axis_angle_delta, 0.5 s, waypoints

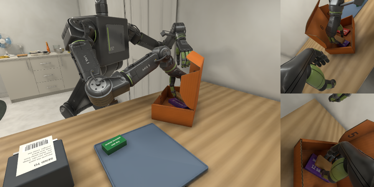R 467 -33 64, 9 -6 -99, 59 81 0, 30, tips 15 23 124, 21 68 126, 4 68 125, -13 66 122, -28 64 109. L 428 165 167, 0 0 -100, -60 80 0, 53, tips 15 -13 125, 21 -81 126, 4 -81 125, -12 -82 121, -27 -84 109. Base. Camera 610 -737 349, -42 83 -38, 90 44 -3

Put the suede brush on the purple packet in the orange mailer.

right position: 0.1 -0.1 -0.9; rotation: 0.69 -0.71 0.12 0.2; gripper: 1.5; thumb: 0.1 1.1 -0.2; index: 0.0 -0.6 -0.2; middle: 0.1 -0.4 -0.1; ring: 0.0 -0.1 0.0; little: 0.0 0.0 0.0
left position: 0.0 -0.1 0.0; rotation: 0.90 -0.44 0.02 0.3; gripper: 5.3; thumb: 0.0 0.0 0.0; index: 0.0 0.0 0.0; middle: 0.0 0.0 0.0; ring: 0.0 0.0 0.0; little: 0.0 0.0 0.0
base: 0.0 0.0 0.0
